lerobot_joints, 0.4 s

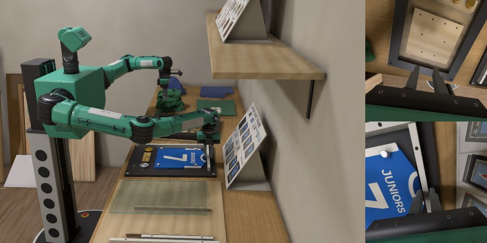R joints 80 2 -85 52 79 -87 -48, 718 32 38, 0 0 -100, 99 15 0, 17. L joints 112 88 -100 125 98 -99 46, 409 439 200, 0 -1 -100, 14 -99 1, 30. Torso joints 600. Base. Camera 885 -1542 831, -17 92 -36, 98 18 -1
{"right_j1.pos": 79.6, "right_j2.pos": 1.7, "right_j3.pos": -84.9, "right_j4.pos": 52.2, "right_j5.pos": 78.9, "right_j6.pos": -87.2, "right_j7.pos": -48.1, "right_grip.pos": 15, "left_j1.pos": 112.1, "left_j2.pos": 87.6, "left_j3.pos": -100.4, "left_j4.pos": 125.2, "left_j5.pos": 97.7, "left_j6.pos": -98.6, "left_j7.pos": 45.9, "left_grip.pos": 28, "t1.pos": 599.6, "forward.pos": 0.0, "left.pos": 0.0, "turn_left.pos": 0.0}

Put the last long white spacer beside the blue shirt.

{"right_j1.pos": 79.7, "right_j2.pos": 1.8, "right_j3.pos": -84.8, "right_j4.pos": 52.5, "right_j5.pos": 78.9, "right_j6.pos": -87.4, "right_j7.pos": -47.9, "right_grip.pos": 21, "left_j1.pos": 112.1, "left_j2.pos": 87.6, "left_j3.pos": -100.3, "left_j4.pos": 125.3, "left_j5.pos": 97.8, "left_j6.pos": -98.7, "left_j7.pos": 46.0, "left_grip.pos": 28, "t1.pos": 599.7, "forward.pos": 0.0, "left.pos": 0.1, "turn_left.pos": 0.0}
